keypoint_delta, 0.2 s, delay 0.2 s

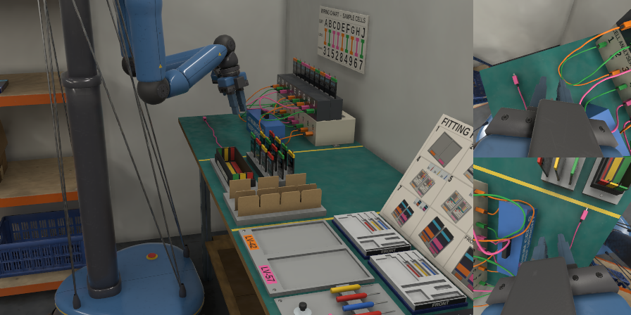R 7 484 1764, 22 97 -6, -74 13 -66, 24. L -34 494 2070, 16 79 59, 96 2 -28, 24. Base. Camera 622, 0 35 94, 100 1 0

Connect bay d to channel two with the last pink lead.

R484537470484506472470499492 L463535505461493526458493501 B500500500
